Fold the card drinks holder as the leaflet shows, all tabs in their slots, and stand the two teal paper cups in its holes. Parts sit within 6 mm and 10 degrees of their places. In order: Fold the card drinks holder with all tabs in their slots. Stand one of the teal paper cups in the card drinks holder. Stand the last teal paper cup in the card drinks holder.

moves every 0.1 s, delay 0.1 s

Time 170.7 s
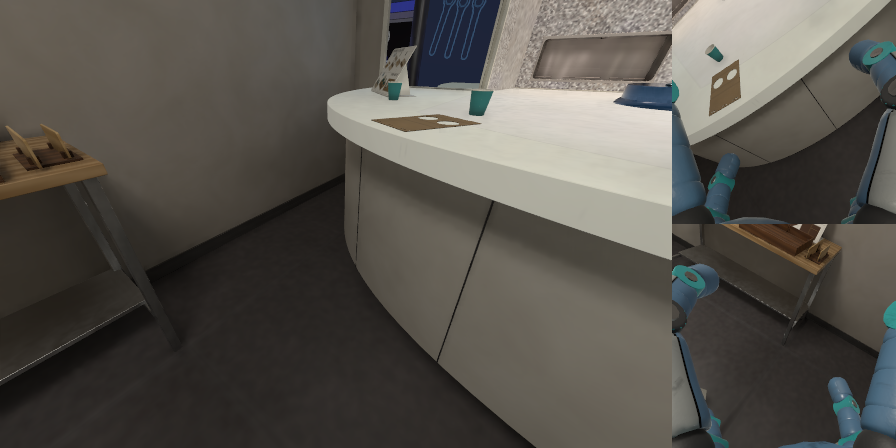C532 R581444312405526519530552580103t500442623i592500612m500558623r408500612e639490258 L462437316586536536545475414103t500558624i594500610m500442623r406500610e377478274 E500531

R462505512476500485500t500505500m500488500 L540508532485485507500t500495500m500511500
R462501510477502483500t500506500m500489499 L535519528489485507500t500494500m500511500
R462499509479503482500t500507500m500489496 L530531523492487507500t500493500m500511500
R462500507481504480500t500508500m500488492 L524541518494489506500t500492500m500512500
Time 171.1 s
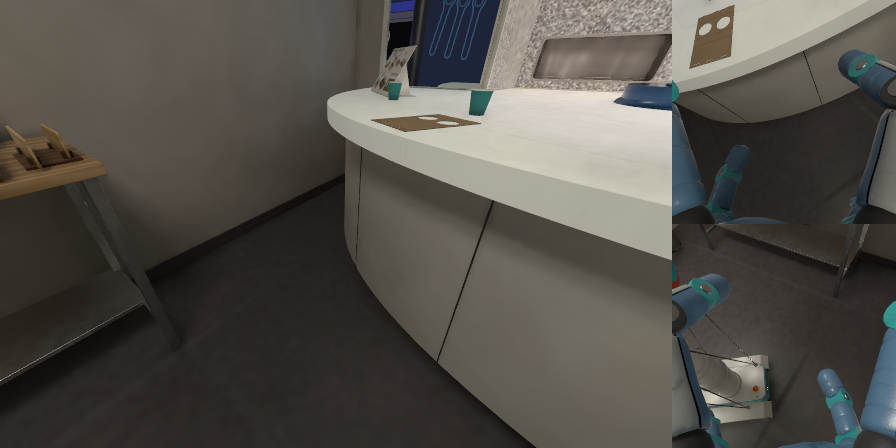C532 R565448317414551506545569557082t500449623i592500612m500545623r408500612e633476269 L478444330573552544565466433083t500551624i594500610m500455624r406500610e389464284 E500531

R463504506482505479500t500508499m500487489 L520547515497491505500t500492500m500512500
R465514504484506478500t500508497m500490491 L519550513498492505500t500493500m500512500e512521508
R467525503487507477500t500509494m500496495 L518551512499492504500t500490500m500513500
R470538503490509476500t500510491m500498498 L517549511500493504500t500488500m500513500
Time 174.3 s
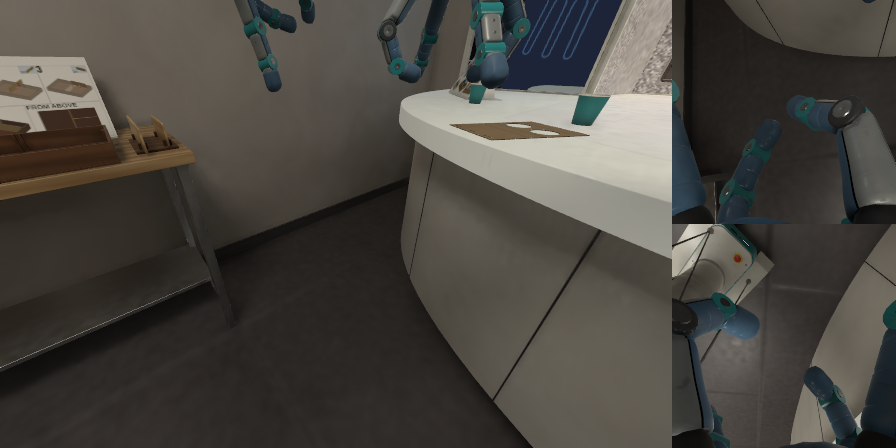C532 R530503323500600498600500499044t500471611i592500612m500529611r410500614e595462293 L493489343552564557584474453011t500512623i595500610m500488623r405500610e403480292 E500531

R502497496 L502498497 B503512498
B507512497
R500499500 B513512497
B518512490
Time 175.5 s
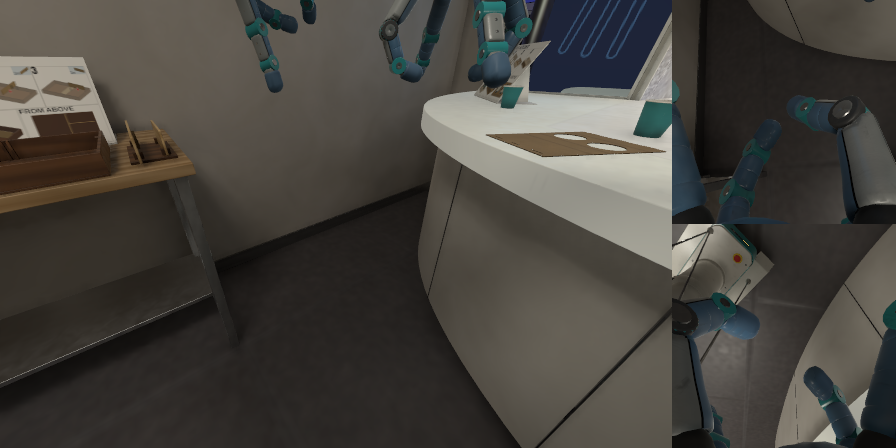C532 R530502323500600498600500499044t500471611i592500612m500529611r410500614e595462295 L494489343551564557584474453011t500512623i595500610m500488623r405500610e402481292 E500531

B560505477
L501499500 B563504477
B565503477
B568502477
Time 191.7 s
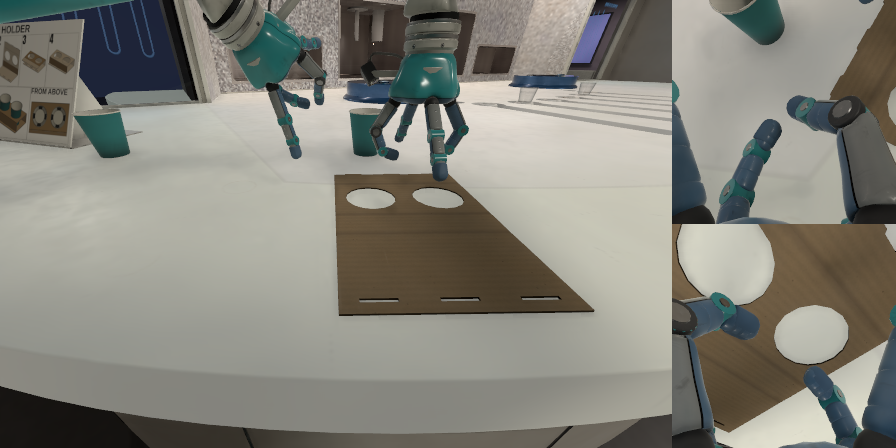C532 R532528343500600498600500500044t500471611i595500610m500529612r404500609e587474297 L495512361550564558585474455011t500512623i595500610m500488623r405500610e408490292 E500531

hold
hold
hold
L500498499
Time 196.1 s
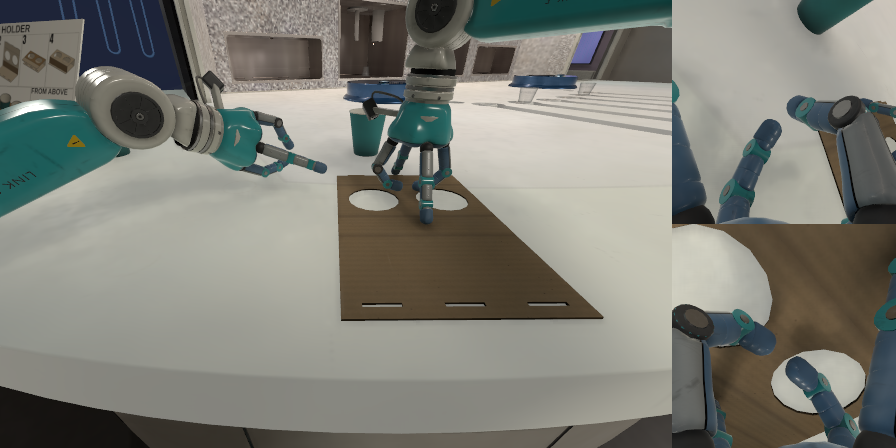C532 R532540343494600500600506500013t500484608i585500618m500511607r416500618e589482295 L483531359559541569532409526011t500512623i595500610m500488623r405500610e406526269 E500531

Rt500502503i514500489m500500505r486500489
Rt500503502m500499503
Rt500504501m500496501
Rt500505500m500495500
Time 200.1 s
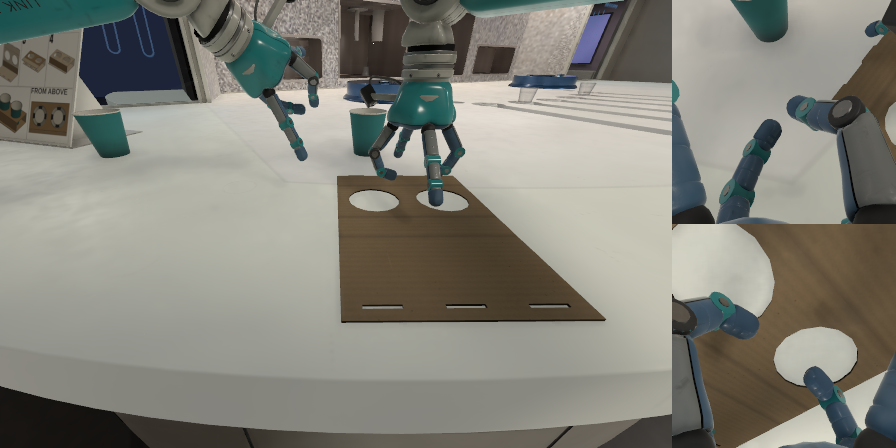C532 R532538342500600498600500499044t500471611i596500608m500529611r404500608e588480296 L491514362556559558582450473011t500512623i595500610m500488623r405500610e404498288 E500531

R500515497 L490512498491486480500
R500511499 L491513497491486480500
R500509499i499500501 L491514496490487480500
R501509499i499500501m500497500 L492516494490487480500
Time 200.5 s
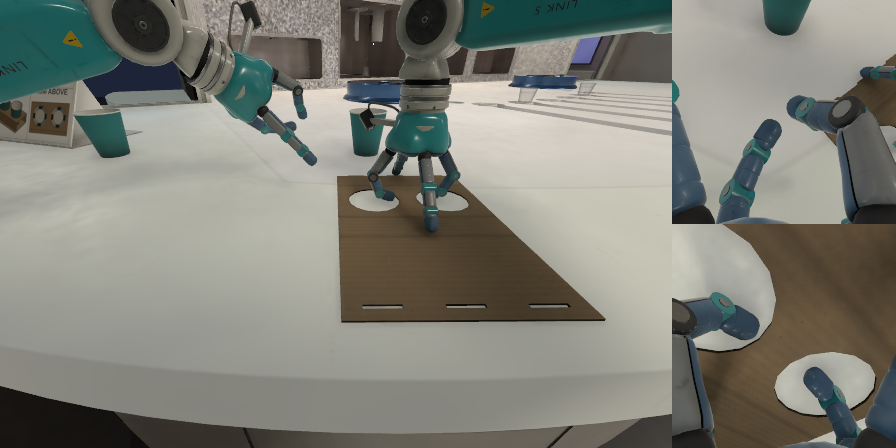C532 R532543341500600499600500500044t500471610i597500608m500529610r404500608e587482296 L488519362560552562568427495011t500512623i595500610m500488623r405500610e403507283 E500531

Rt500502501i498500502m500493499r503500503 L494518494490487481500
Rt500504500i495500504m500490497r505500504 L496518493490487481500
Rt500505499 L496517493491487482500
Rt500504501m500497500r505500504 L498510495495492488500
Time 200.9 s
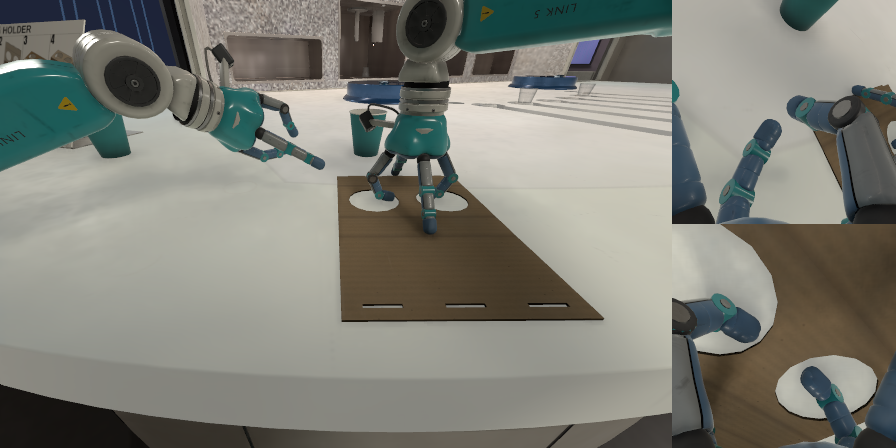C532 R532544341499600499600501500038t500473609i597500607m500524608r404500609e587483296 L485527359561544566543412519011t500512623i595500610m500488623r405500610e403520274 E500531

Rt500497504i501500500m500508504r499500500
hold
Rt500494505m500510504
Rt500493505i497500503m500510504r501500501
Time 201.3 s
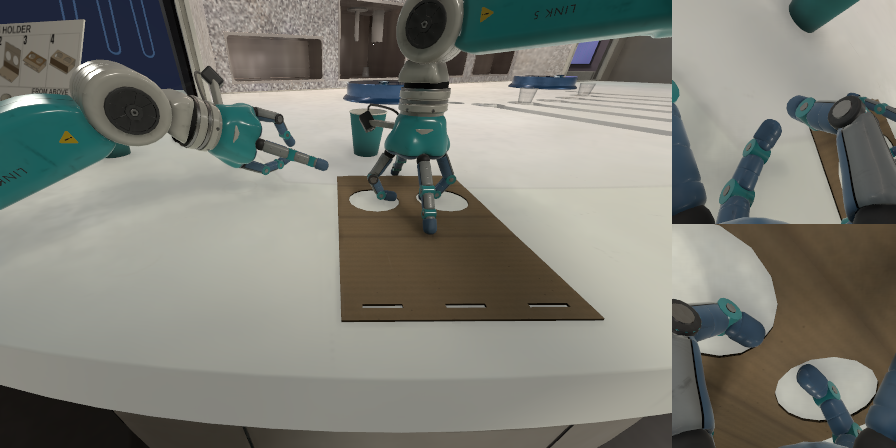C532 R532544342499600499600501500033t500475608i599500606m500522608r403500608e587483296 L484529358561540568532409526011t500512623i595500610m500488623r405500610e405525270 E500531

Ri498500502m500510505
Rt500492506i498500502m500510505 L501500501
Rt500491506i498500502m500511505
Rt500490506m500511505r501500501
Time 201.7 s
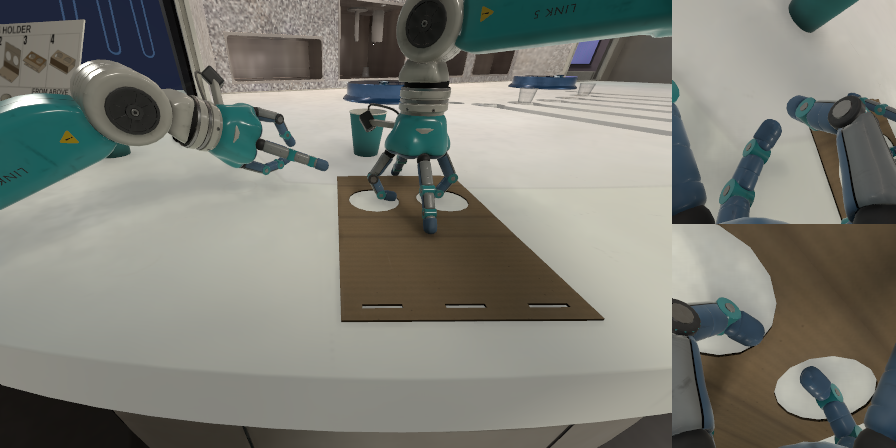C532 R532544342499600499600501500037t500475609i598500607m500525609r403500608e587483296 L484529358561540568532409525011t500512623i595500610m500488623r405500610e405525270 E500531

Rt500490506i499500501m500511505
Rt500490506m500511506
Rt500489506
R501506499t500489506i498500502m500511506
R501502498t500489506i499500501
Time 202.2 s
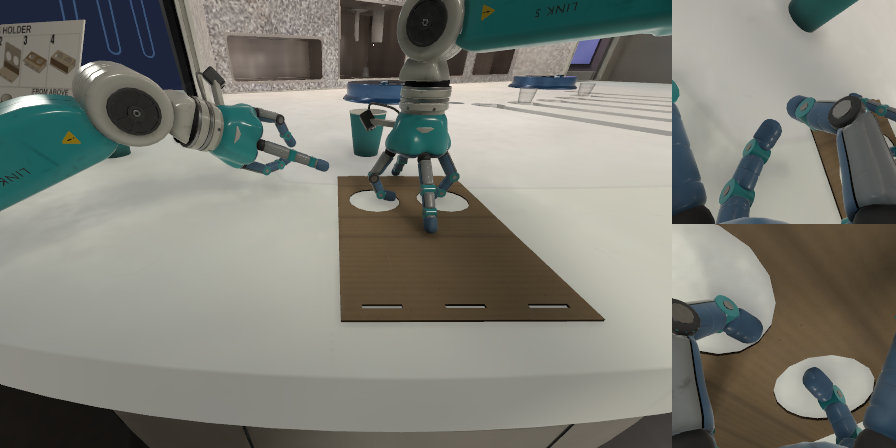C532 R532543342499600499600501500041t500473610i597500608m500528610r404500609e587482296 L484530358561540568532409525011t500512623i595500610m500488623r405500610e405525270 E500531

R502501498t500502502m500499502
Rt500503500m500495500
Rm500496499
Rt500506499m500495499
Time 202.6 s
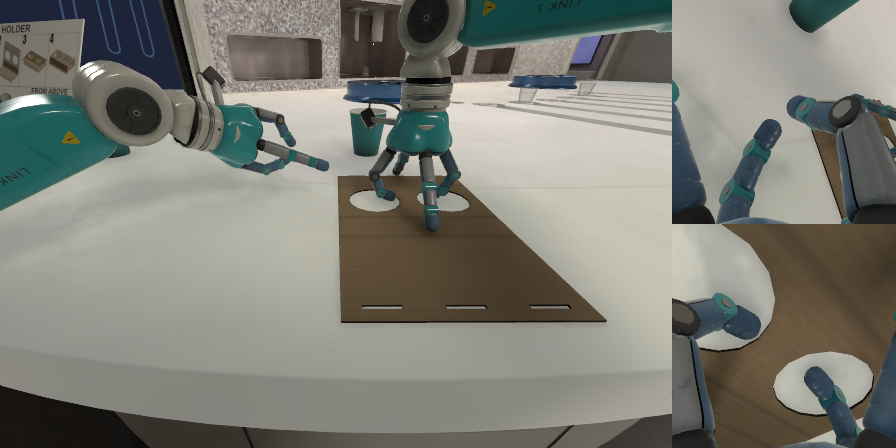C532 R532543341500600499600500500042t500473612i596500609m500528612r404500609e588482296 L484530358561540568532409526011t500512623i595500610m500488623r405500610e405525270 E500531

Rm500495500
Rt500505500m500495500
Rm500496501
Rt500498501m500496501
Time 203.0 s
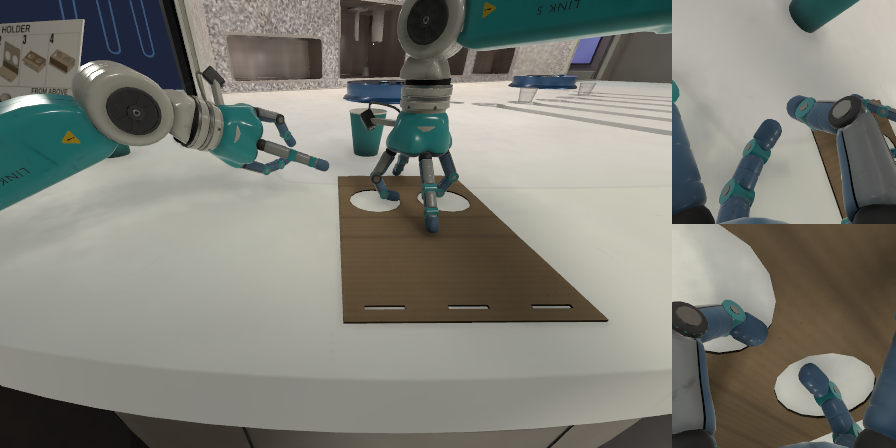C532 R532543341500600499600500500031t500478611i597500608m500523611r404500609e588482296 L484530358561540568532409526011t500512623i595500610m500488623r405500610e405525270 E500531

Rm500496501
Rm500495500
R500501499m500495500
Rm500495501
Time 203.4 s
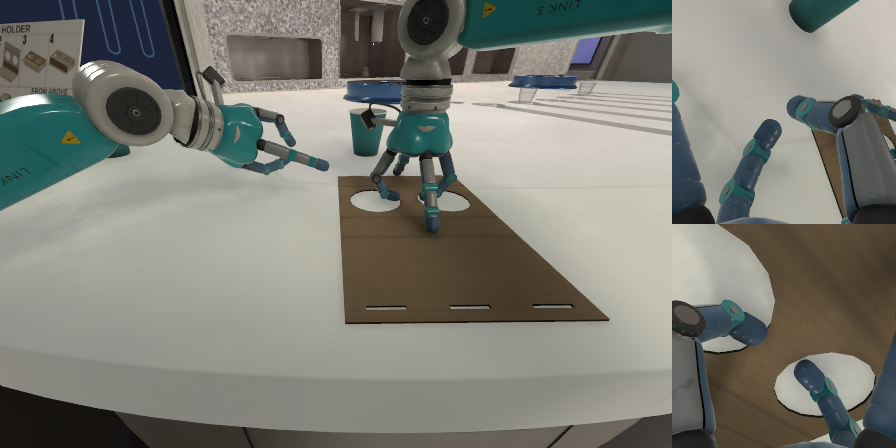C532 R533543341500600499600500500028t500477610i597500608m500519611r404500609e588482296 L484530358561540568532409526011t500512623i595500610m500488623r405500610e405525270 E500531

Rt500498501m500496501
Rm500498501
Rt500502500m500498499
Rt500504499i497500503m500496497r504500503
R499500499i495500504r505500504
R500497499500501501500t500505499i494500505m500493497r505500504
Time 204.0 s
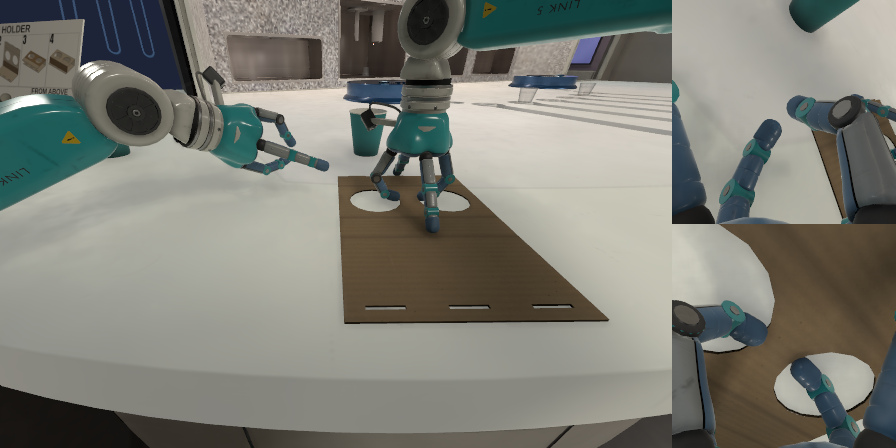C532 R533543341500600499600500500025t500477610i597500608m500516611r406500610e588482296 L484530358561540568532409526011t500512623i595500610m500488623r405500610e405525270 E500531

R500494499500500502500t500505498m500492496r505500504
R501492499501500503500t500506497m500491495r505500504
R501491499501500505500i495500504r505500504 L500503499
R501491498501500506500t500505498i495500504m500492496r505500504 L501511499
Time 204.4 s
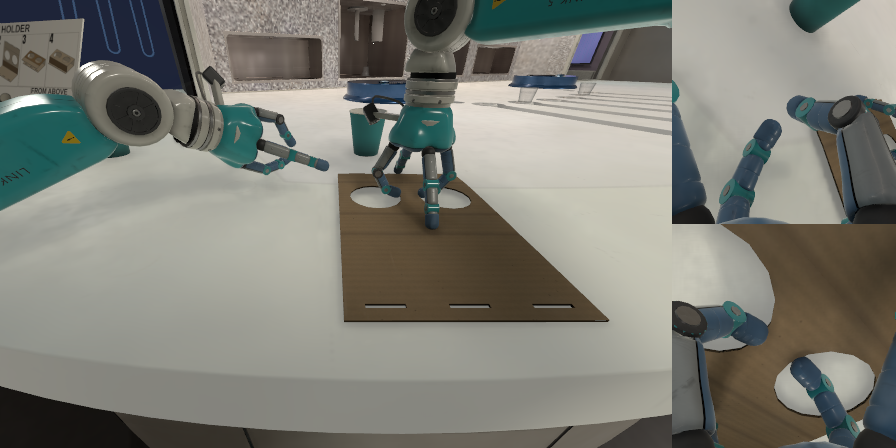C532 R533541341495600500600505499025t500477611i593500611m500516611r409500613e591481295 L484530358561540568532409526011t500512623i595500610m500488623r405500610e405525270 E500531

R501491499500500507500i495500504r505500504 L501513499
R501491499500500508500t500505497i495500504r506500504
R502491499500500509500i495500504
R503490498500500510500
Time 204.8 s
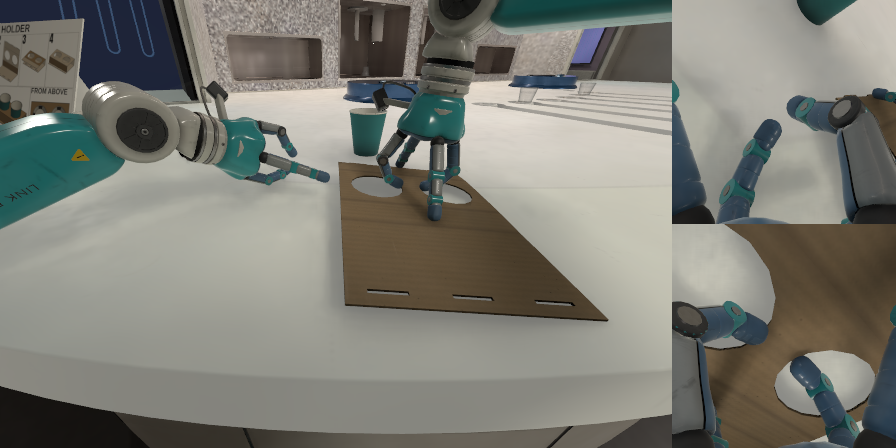C532 R533538341485599500599515499024t500478612i592500613m500515612r411500615e595482294 L484534358561540568532409526011t500512623i595500610m500488623r405500610e406527269 E500531

R503490499500500510500i494500504r505500504 L500499499
R502491499499500510500
R501493499500500508500
Rt500504498i495500503m500495497r502500501
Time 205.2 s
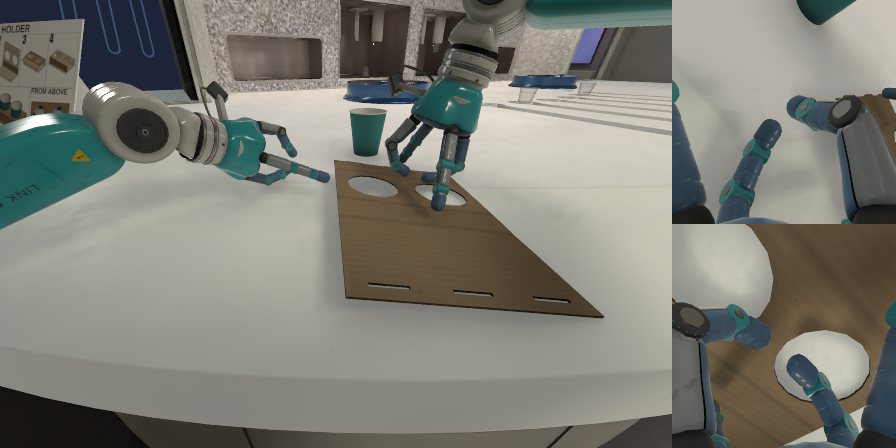C532 R534534341470595500595530499014t500482609i586500617m500510608r416500618e602483291 L484534358561540568532409526011t500512623i595500610m500488623r405500610e405527268 E500531

R500498499500500501500t500504499i494500503m500496498
Rt500503502i511500491m500499503r487500490
Rt500502503
Rt500503502m500499503
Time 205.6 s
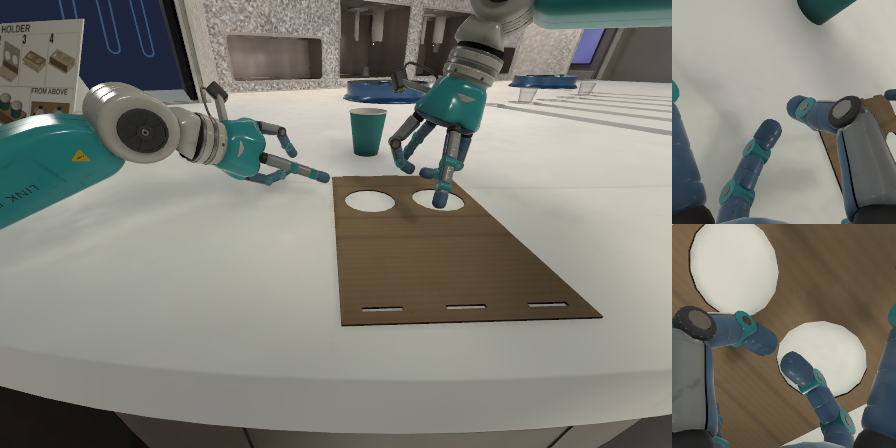C532 R534534341469595500595531499008t500485610i588500615m500507609r410500614e602483291 L484534358561540568532409526011t500512623i595500610m500488623r405500610e405527268 E500531

Rt500504501m500497501
Rt500505500m500496500
Rt500505500m500496500
R500495499t500495500i500500501m500511500 L501496499502502503500
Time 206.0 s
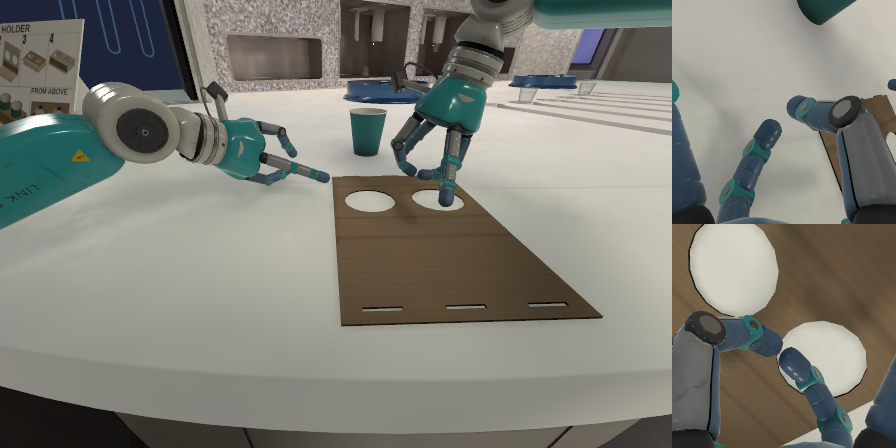C532 R534534341469595500595531499001t500490611i596500609m500505611r404500609e602483291 L484534358561540568532409526011t500512623i595500610m500488623r405500610e405527269 E500531

R500488499500500498500t500485500m500520500 L504489499505507511500
R499483499500500495500t500481500i500500501m500523500 L506482500508511517500
R497486499500499490500 L506480500510513520500
R495490500500498485500 L507481499510513520500
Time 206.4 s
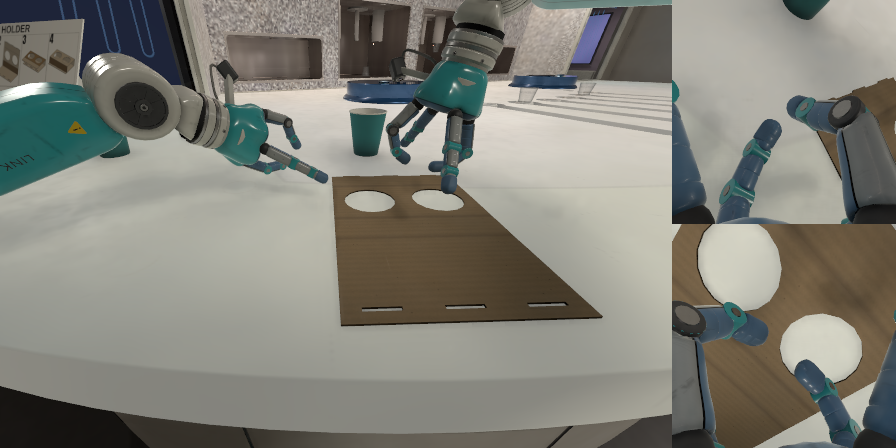C532 R533529341474597500597526499034t500475611i596500609m500523611r404500609e601481292 L486529358561545565550414513011t500512623i595500610m500488623r405500610e403521273 E500531

R494494500500498480500i501500499 L507481499510513520500
R494497499500498481500i502500498 L507480500510513520500
R497498499500499490500 L507480500509513520500
R500499499500500497500 L507481500509512520500
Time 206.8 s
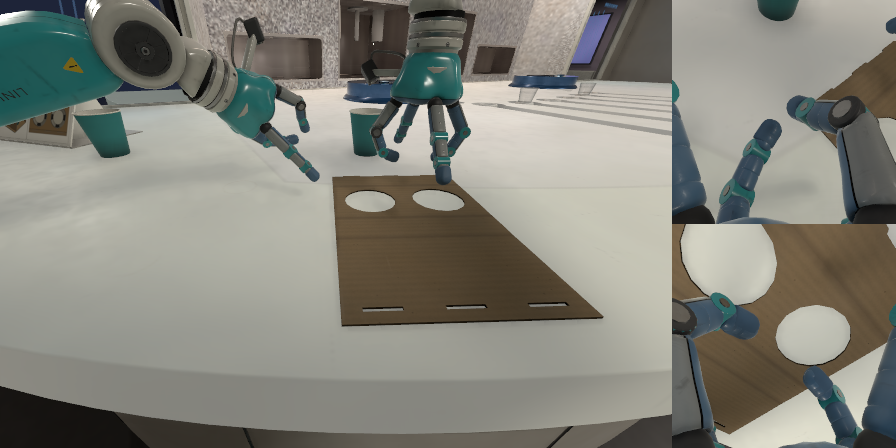C532 R532528341499600499600501502044t500471611i595500610m500528611r404500609e589474296 L489522358558554561574434488011t500512623i595500610m500488623r405500610e402508282 E500531

L508481499510512520500
R500498499 L507480499510513520500
L507480499509513520500
L506484499508511517500
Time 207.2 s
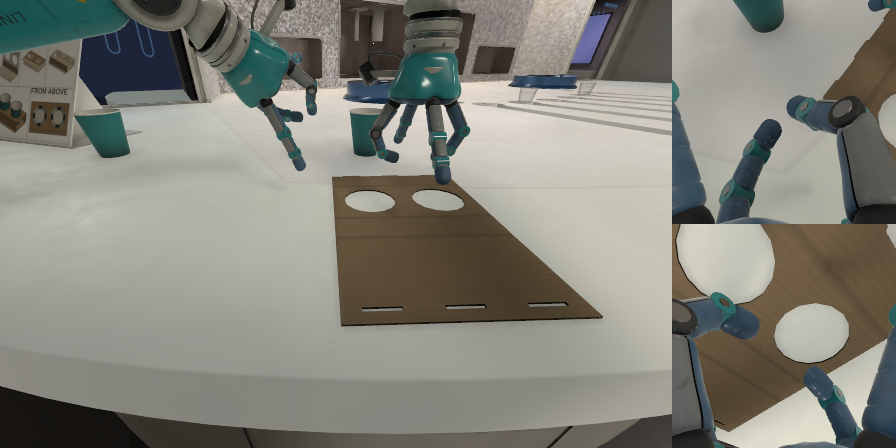C532 R532528341501600498600500502044t500471611i595500610m500528611r404500609e588474296 L492515358552562559585462464011t500512623i595500610m500488623r405500610e404496288 E500531

L504491499504506509500
hold
hold
R500499499
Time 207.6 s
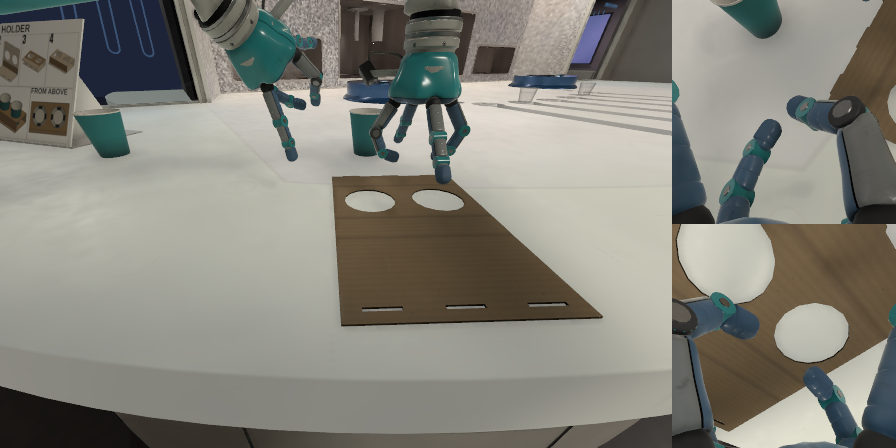C532 R532528341500600499600500502044t500471611i595500610m500528611r404500609e588474296 L493512358549565558586474456011t500512623i595500610m500488623r405500610e406489291 E500531

hold
hold
R500499499 L500498498
R500500499
L500498498
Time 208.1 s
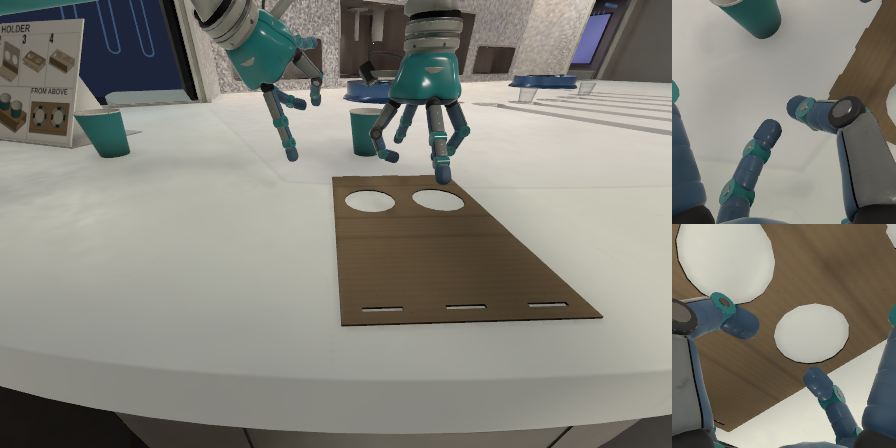C532 R532528341500600498600500502044t500471611i595500610m500528611r404500609e588474296 L494512358549565558586474456011t500512623i595500610m500488623r405500610e406489291 E500531

hold
hold
R499512499 L494502501496494492500
R498526499 L489506502492489483500
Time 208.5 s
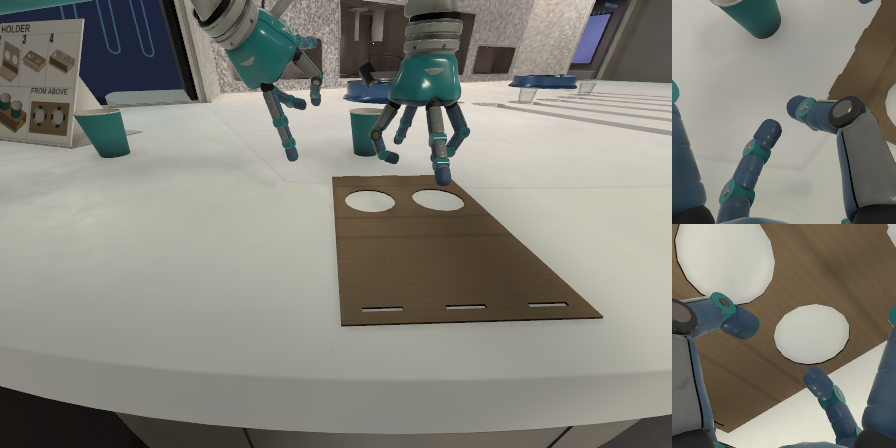C532 R532529341500600499600500502044t500471611i595500610m500528611r404500609e588474296 L493512358550564558586472457011t500512623i595500610m500488623r405500610e406489291 E500531

R497529499 L487509502491487480500
R498524499 L488509502491486480500
R500518499 L489510500491486480500
R500513499 L490512499491487479500
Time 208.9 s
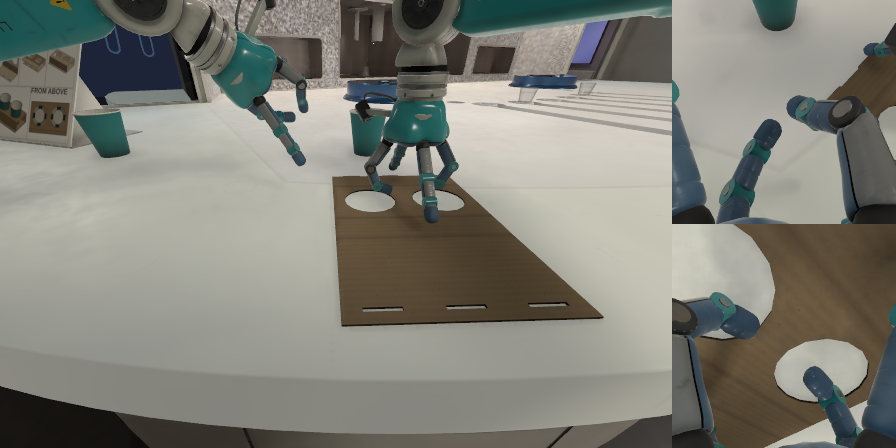C532 R531541341500600498600500502044t500471611i595500610m500528611r404500609e586480296 L488516359555557560580443481011t500512623i595500610m500488623r405500610e402498286 E500531

R499507499 L490513498491487480500
L491515496491486480500
Ri501500499 L493516495491486480500
L494517495491487480500
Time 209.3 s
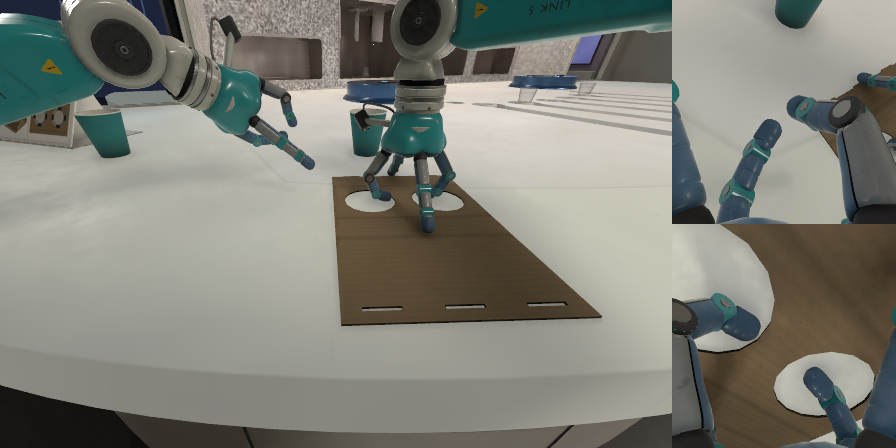C532 R531543341500600499600500502043t500472610i596500609m500529611r404500609e586482296 L484522359559549565560420506011t500512623i595500610m500488623r405500610e400511279 E500531

Ri502500498m500500501 L495518494491487480500
Ri501500499 L496517493492487481500
L498510495495492489500
Rt500499502
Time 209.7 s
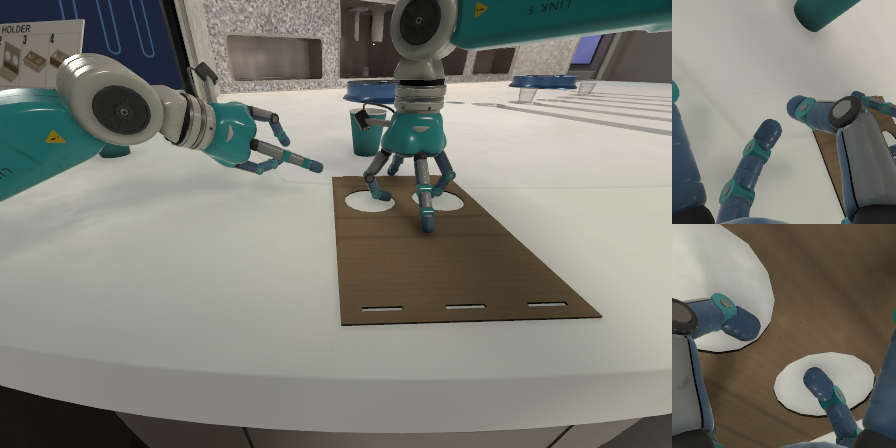C532 R531543341500600499600500502043t500472610i597500608m500529610r404500609e586482296 L482530356559541570532409526011t500512623i595500610m500488623r405500610e402525269 E500531

hold
L500499499500500500500
Rt500504501i499500500m500497501
Rt500505501m500495501
hold
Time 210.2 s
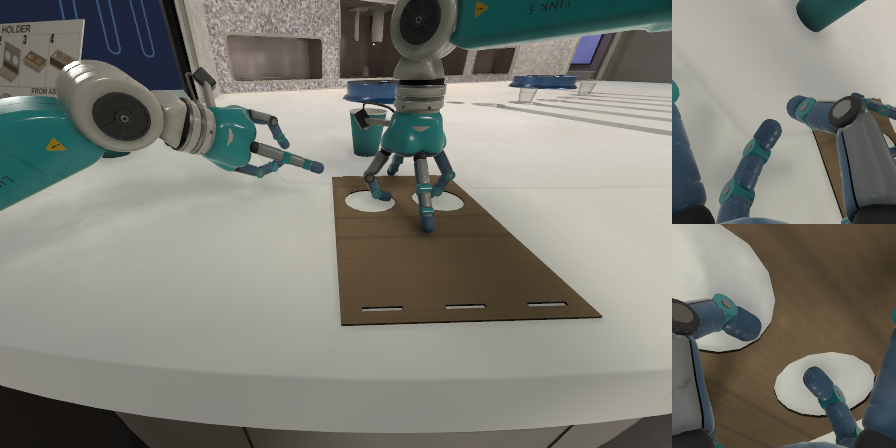C532 R531543341500600499600500502041t500473611i596500609m500528611r404500609e586482296 L482530356558541570531409527011t500512623i595500610m500488623r405500610e403526268 E500531

R501502498t500504500m500495500
Rt500503500m500495500
Rt500501500m500495500
Rt500497500m500495500
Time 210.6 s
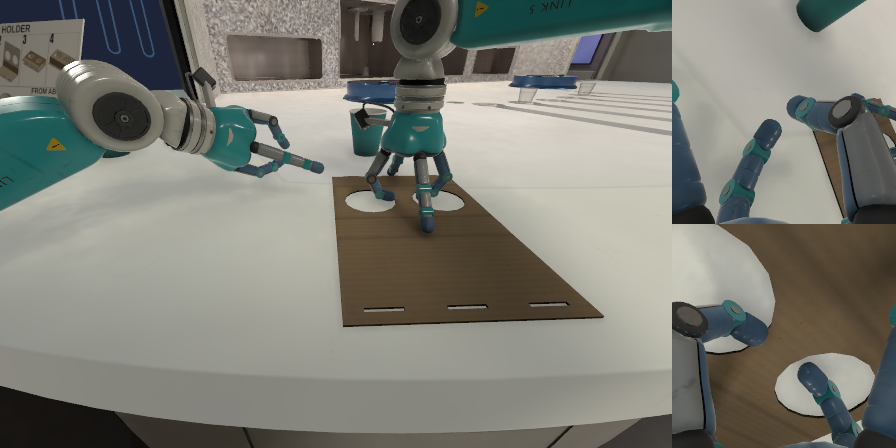C532 R531543341500600499600500502031t500478611i596500609m500522611r404500609e586482296 L482530356559541570531409527011t500512623i595500610m500488623r405500610e403526268 E500531

Rm500495500
Rm500495501
Rt500499501m500496501
Rm500496501
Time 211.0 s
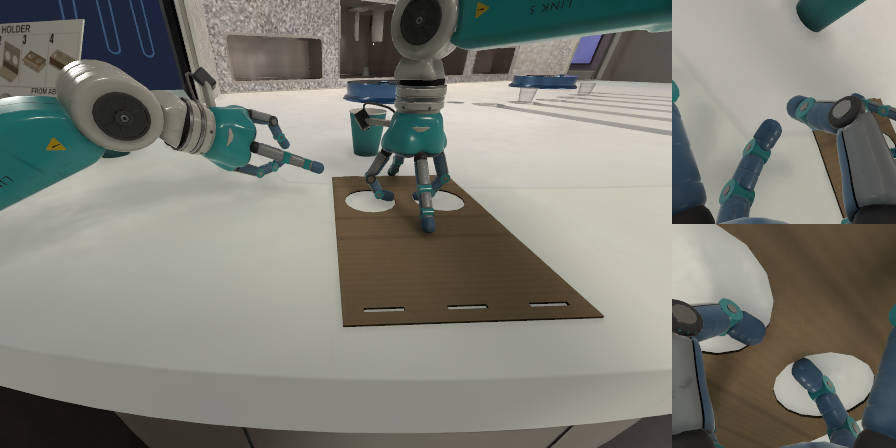C532 R531543341500600500600500502027t500476610i596500609m500516611r404500609e586482296 L482530356558541570532409527011t500512623i595500610m500488623r405500610e403526268 E500531

Rm500495500
Rt500502500m500499499
Rt500504499i499500501m500496497r502500501
Rt500505499i496500503m500495497r505500504
Ri494500505r505500504
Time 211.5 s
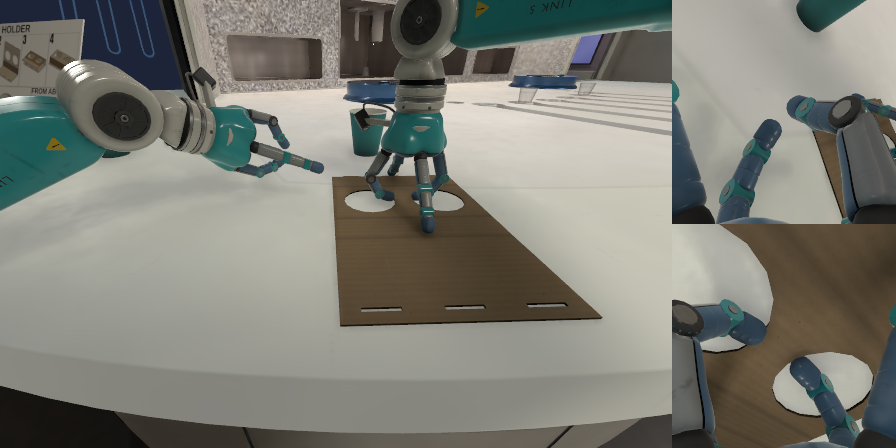C532 R531543341500600499600500502025t500477611i595500609m500515611r406500610e586482296 L482530356558541570532409527011t500512623i595500610m500488623r405500610e403526268 E500531

Ri493500506r505500504
Ri493500506r505500504
hold
Rt500503499i497500503m500495497r504500503
R501501498t500501499i498500501m500498499r501500501
R501500498t500499500i501500500m500501500r499500500
R501498499t500498500m500502500
R500496499t500496500i499500501m500504500r499500499
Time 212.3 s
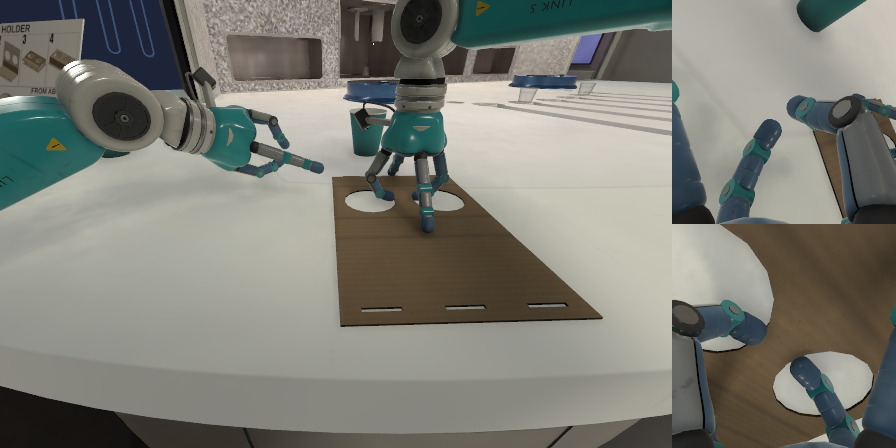C532 R531543341500600499600500502026t500476611i596500609m500516611r406500610e586481296 L482530356558541570532409527011t500512623i595500610m500488623r405500610e403526268 E500531

R498496501t500495500i497500503m500505500
R496497503t500495500i500500501m500511500r497500497
R497500503t500499500i501500499
R498502501
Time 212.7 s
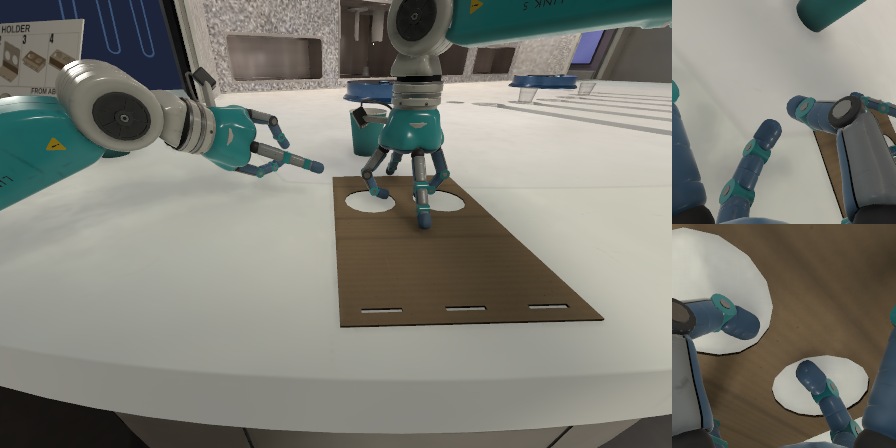C532 R530542342500600499600500502039t500471611i594500610m500523611r407500611e585481296 L482530356558541570532409527011t500512623i595500610m500488623r405500610e403526268 E500531

R500503500m500503500
R500503499t500501500r498500498
Rt500499501m500498499r497500497
Rt500502499i499500501m500495498r499500500
Ri496500503m500491498r502500502
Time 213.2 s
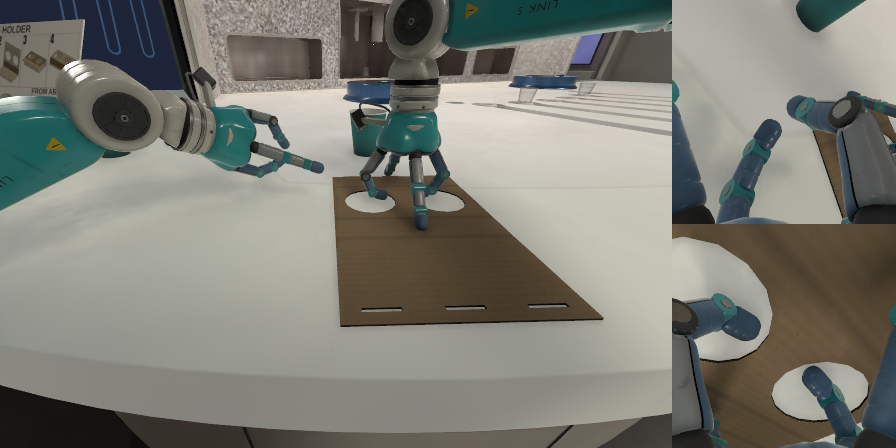C532 R529543343500600499600500502042t500472611i595500610m500527611r407500611e584482297 L482530356558541570532409527011t500512623i595500610m500488623r405500610e403526268 E500531

Rt500503499i495500504r504500503
Ri494500505r506500504
Rt500503500i495500504m500496499r506500504
Rm500496499
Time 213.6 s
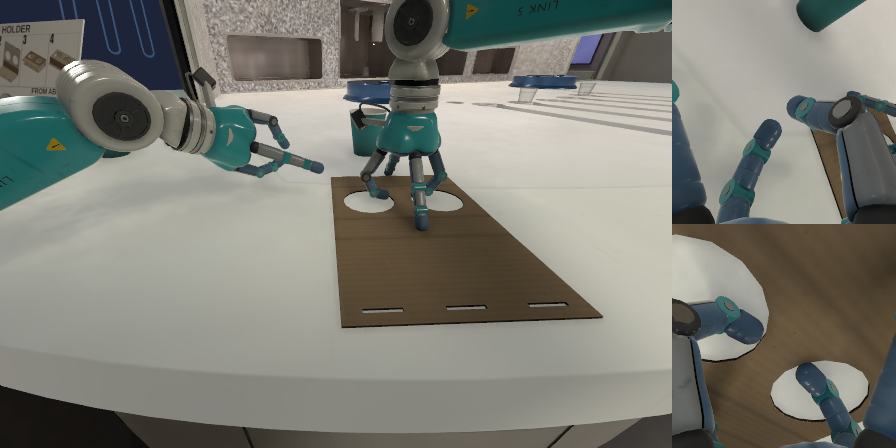C532 R529543343500600499600500502032t500474609i595500610m500520609r407500611e584482297 L482530356558541570532409527011t500512623i595500610m500488623r405500610e403526268 E500531

Rt500502500i493500506m500496499
Rt500502500m500496499r505500504
Rt500502500
Rt500503500i493500505m500496499
Rt500503499
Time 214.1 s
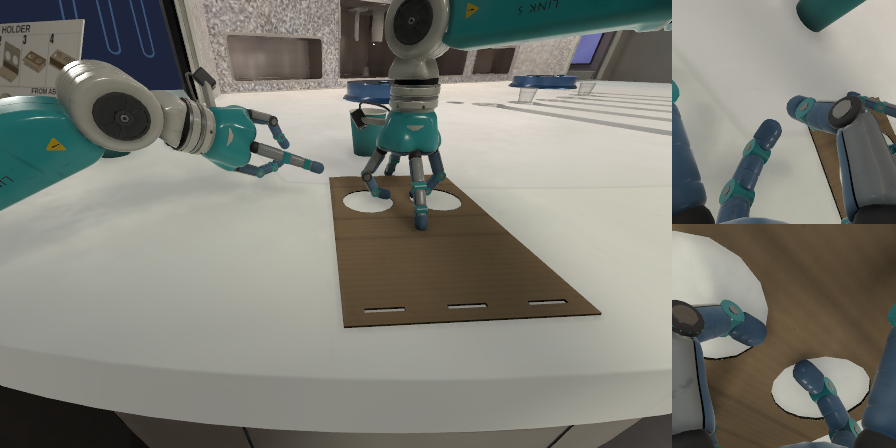C532 R529543343500600499600500502028t500477610i593500611m500518610r408500612e584482297 L482530356558541570532409527011t500512623i595500610m500488623r405500610e403526268 E500531

Ri494500505m500495499
Rt500503499i495500504m500495498r505500504
hold
Ri494500505 L500499500
R501501499
R501499499499500501500
R501498499499500502500
R501497498499500502500t500504498i494500505m500494497r505500504
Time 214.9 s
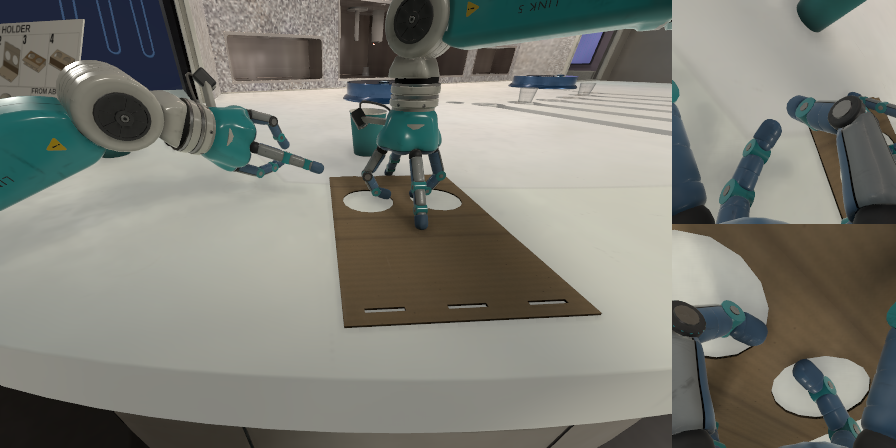C532 R530543343500600499600500502027t500477611i593500612m500518610r409500613e584481296 L482530356558541570531409527011t500512623i595500610m500488623r405500610e403526268 E500531

R501496498500500503500
R500495499500500503500
R500494499500500503500
R500495499500500503500
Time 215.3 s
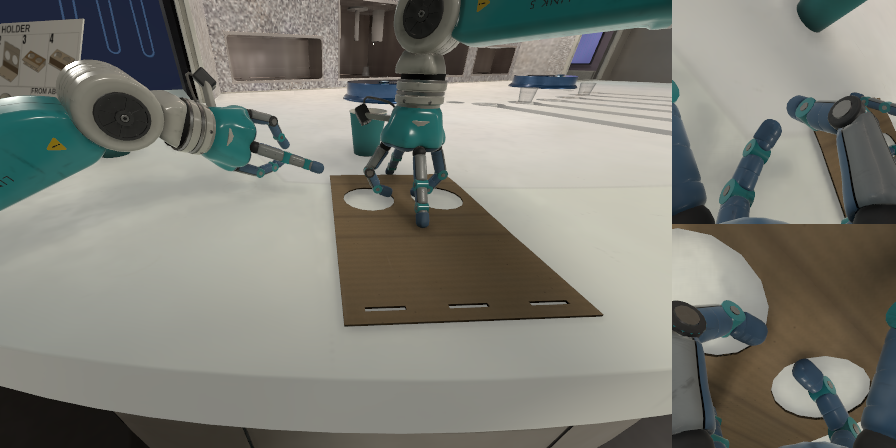C532 R530542342496600498600504502027t500477611i592500612m500518611r411500614e586481296 L482530356558541570532409527011t500512623i595500610m500488623r405500610e403526268 E500531

hold
hold
hold
R501495499500500503500 L500507499
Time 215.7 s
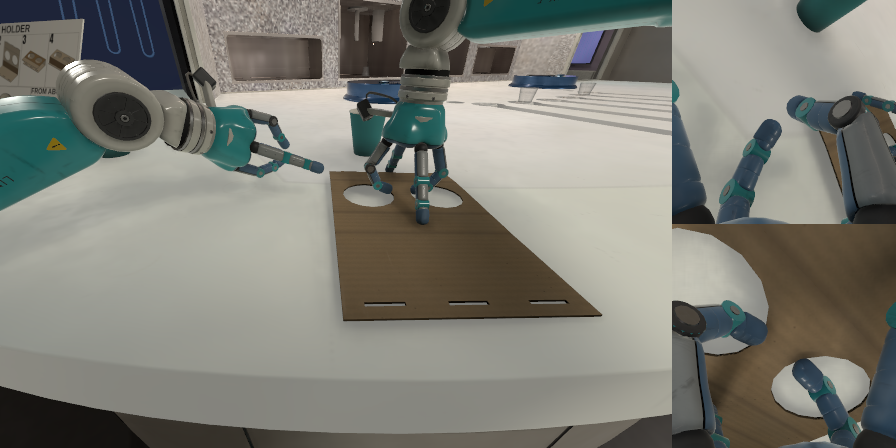C532 R530541342493600498600507502027t500477611i592500612m500518611r411500615e587481296 L482530356558541570532409527011t500512623i595500610m500488623r405500610e403526268 E500531

R502492499500500507500 L501514499
R502492499500500509500 L501510498
R502492499500500508500
R502491499500500508500 L500499499
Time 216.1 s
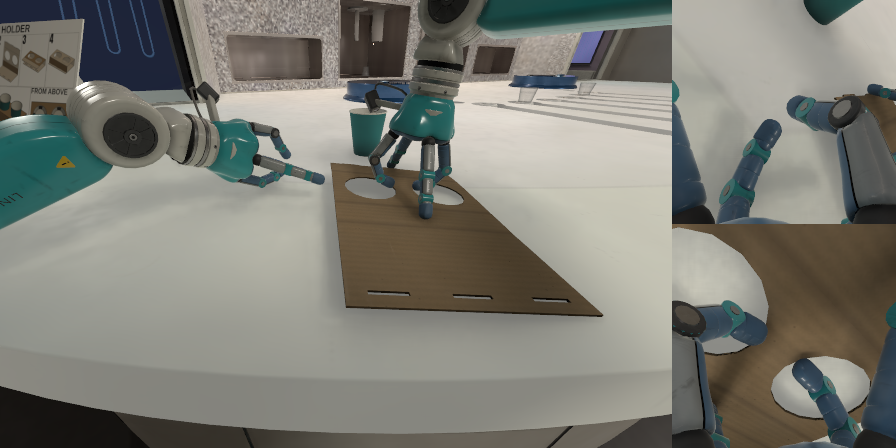C532 R530538342482598498598518502027t500477611i592500612m500518611r411500615e593482295 L482534356558541570531409527011t500512623i595500610m500488623r405500610e404528266 E500531

R502492499500500508500
R502492499499500508500
R502492499499501508500
R501494499500500505500
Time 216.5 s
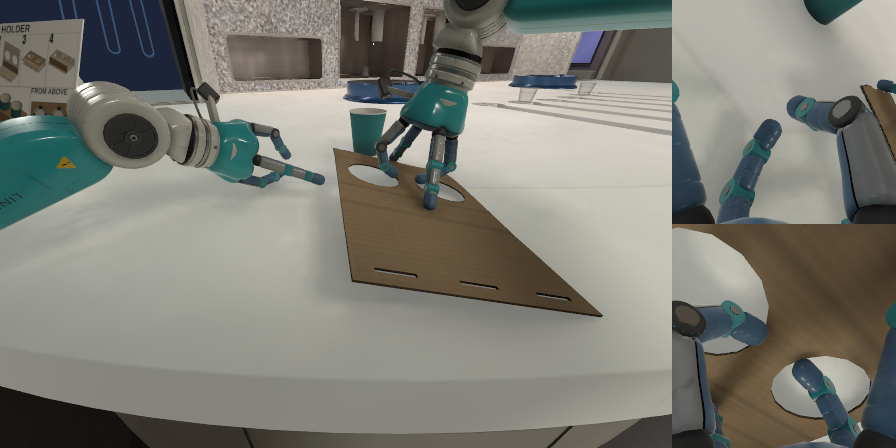C532 R531535342472596497596528502027t500477611i592500612m500518611r412500615e597483293 L482534356558541570531409527011t500512623i595500610m500488623r405500610e404528266 E500531

hold
hold
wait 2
Rt500503498i495500504m500496498r501500501
Ri496500503r500500499
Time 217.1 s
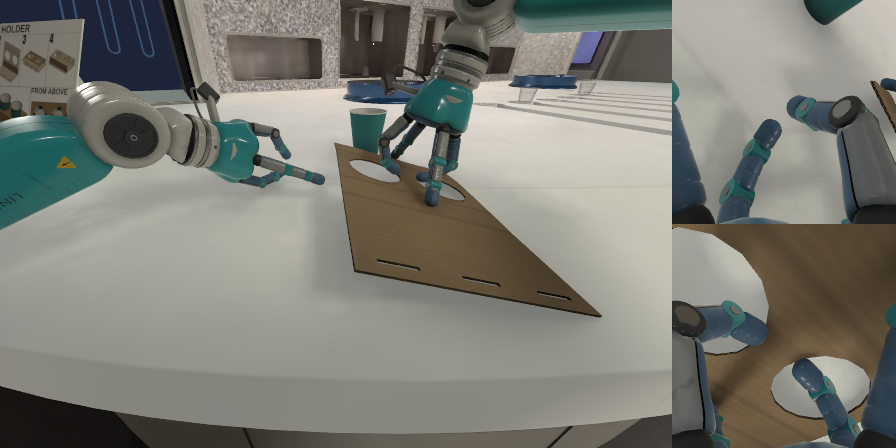C532 R531534342469595497595531502027t500477611i592500612m500518611r412500615e598483293 L482534356558541570531409527011t500512623i595500610m500488623r405500610e404528266 E500531

R500498499i497500502
hold
hold
hold
